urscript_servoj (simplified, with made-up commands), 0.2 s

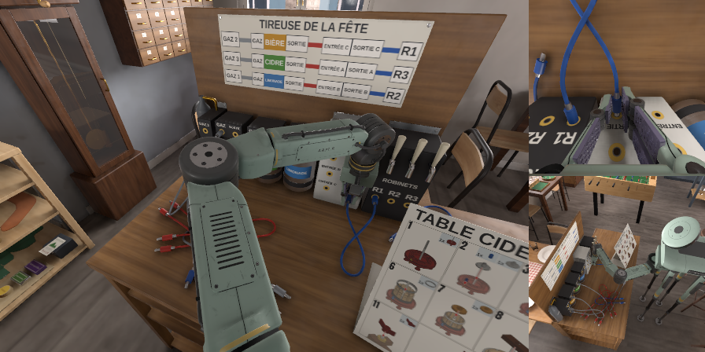R joints -48 103 90 98 -95 -82 -50, 792 -18 78, 19 0 -98, 1 100 0, 15. Torso joints 602. Base. Camera 235 33 563, 72 30 -63, 38 -92 0
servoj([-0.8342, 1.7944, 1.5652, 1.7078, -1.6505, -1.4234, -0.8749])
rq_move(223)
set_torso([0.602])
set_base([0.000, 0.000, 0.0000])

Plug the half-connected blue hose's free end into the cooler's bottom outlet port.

servoj([-0.8258, 1.7908, 1.5667, 1.6899, -1.6461, -1.4214, -0.8652])
rq_move(255)
set_base([0.000, 0.000, -0.0001])
